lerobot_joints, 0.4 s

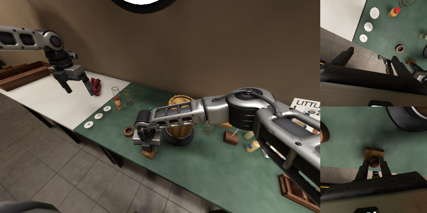R joints 80 -8 -112 82 -97 68 87, 343 103 50, 0 0 -100, 10 -100 0, 32. L joints -48 123 31 78 116 -75 7, 469 451 253, 0 0 -100, 0 -100 0, 110. Torso joints 471. Base. Camera 121 13 548, 72 12 -69, 16 -99 0
{"right_j1.pos": 80.2, "right_j2.pos": -7.6, "right_j3.pos": -112.1, "right_j4.pos": 82.0, "right_j5.pos": -97.2, "right_j6.pos": 68.4, "right_j7.pos": 87.5, "right_grip.pos": 29, "left_j1.pos": -47.6, "left_j2.pos": 123.3, "left_j3.pos": 31.2, "left_j4.pos": 78.4, "left_j5.pos": 116.5, "left_j6.pos": -74.9, "left_j7.pos": 6.7, "left_grip.pos": 100, "t1.pos": 470.8, "forward.pos": 0.0, "left.pos": 0.0, "turn_left.pos": 0.0}

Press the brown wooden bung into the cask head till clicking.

{"right_j1.pos": 81.1, "right_j2.pos": -7.4, "right_j3.pos": -111.4, "right_j4.pos": 82.9, "right_j5.pos": -96.7, "right_j6.pos": 69.1, "right_j7.pos": 87.8, "right_grip.pos": 0, "left_j1.pos": -47.6, "left_j2.pos": 123.3, "left_j3.pos": 31.2, "left_j4.pos": 78.5, "left_j5.pos": 116.5, "left_j6.pos": -74.9, "left_j7.pos": 6.7, "left_grip.pos": 100, "t1.pos": 470.9, "forward.pos": 0.0, "left.pos": 0.0, "turn_left.pos": 0.0}
